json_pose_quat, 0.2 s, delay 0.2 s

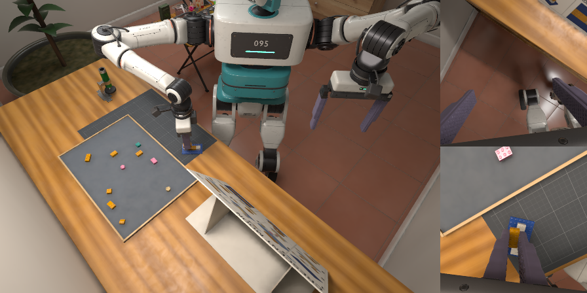R 371 -248 853, 0 -1 -100, -98 -19 0, 15. L 462 214 1099, 0 0 -100, 0 -100 0, 128. Base. Camera 986 -77 1665, -60 -4 -80, -7 100 0
{"right": {"position": [0.371, -0.248, 0.853], "rotation": [0.001, 0.772, -0.636, 0.003], "gripper": 0.015}, "left": {"position": [0.462, 0.214, 1.099], "rotation": [0.000, -1.000, 0.000, 0.000], "gripper": 0.128}, "base": [0.000, 0.000, 0.000]}

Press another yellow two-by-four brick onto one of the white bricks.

{"right": {"position": [0.354, -0.218, 0.842], "rotation": [0.002, 0.743, -0.670, 0.001], "gripper": 0.000}}
